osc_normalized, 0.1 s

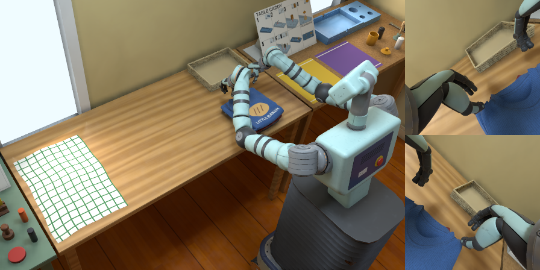R 692 -76 119, -8 12 -99, 100 7 -7, 26, tips 13 20 104, 18 59 105, 3 58 105. L 677 74 117, -6 -15 -99, -99 -13 8, 26, tips 13 -20 104, 18 -58 105, 4 -59 105. Base. Camera -445 1174 1491, 52 -44 -73, -60 -80 6

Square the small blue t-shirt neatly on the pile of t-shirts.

[-0.018, 0.002, 0.034, 0.000, 0.000, 0.000, 0.36, 0.000, 0.000, 0.000, 0.000, 0.000, 0.000, 0.000, 0.000, 0.000, -0.021, 0.001, 0.035, 0.000, 0.015, -0.010, 0.36, 0.000, 0.000, 0.000, 0.000, 0.000, 0.000, 0.000, 0.000, 0.000, 0.000, 0.000, 0.000]
